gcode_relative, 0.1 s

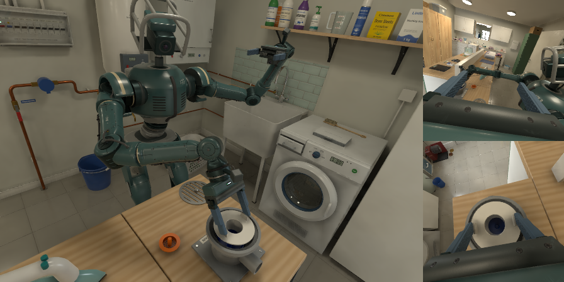R 688 -179 130, 58 0 -81, 0 -100 0, 89. L 389 249 499, 6 -100 -7, -100 -6 -1, 110. Base. Camera 906 -549 595, -59 65 -48, 69 72 11

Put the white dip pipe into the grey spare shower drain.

T1 G91 G1 X-0.4 Y-0.6 Z-6.2 A0.0 B0.0 C0.0 S78.7
